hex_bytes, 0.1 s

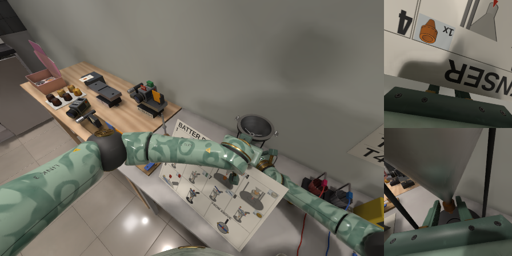R 257 597 440, -28 17 94, 96 -1 29, 37. L 188 444 330, 44 65 62, -83 3 56, 28. Base. Head 0 47. Camera 1536, 0 73 68, 100 0 0

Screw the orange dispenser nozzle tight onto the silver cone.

7F98097F67C77F380DA98800800800800800800BF9800800800800800
